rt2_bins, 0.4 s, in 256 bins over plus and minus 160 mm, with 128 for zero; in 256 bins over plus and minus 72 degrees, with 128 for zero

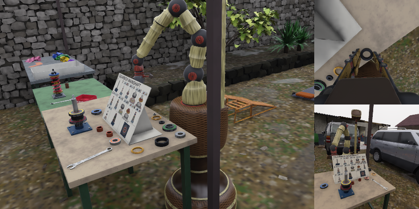R 303 -241 78, 0 1 -100, -59 -80 -1, 43. Base. Camera 985 1333 670, -42 -84 -35, -88 48 -7

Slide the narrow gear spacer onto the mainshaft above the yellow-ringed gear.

0 149 59 153 128 128 128 190 128 128 128
